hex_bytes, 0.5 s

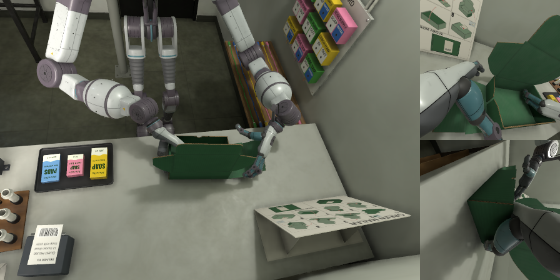R 2 973 421, 1 58 -81, 100 4 4, 19, tips 21 38 153, 30 77 155, 6 78 154. L 267 921 494, -83 55 -1, -15 -20 97, 119, tips 22 44 130, 31 -161 130, 6 -160 131. Base. Camera 1005, 14 86 50, 99 -16 0

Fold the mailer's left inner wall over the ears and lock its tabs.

800800800800800800D798008008008008008008008008008109856377B565D9600007F47FA803800800800800800800800800800
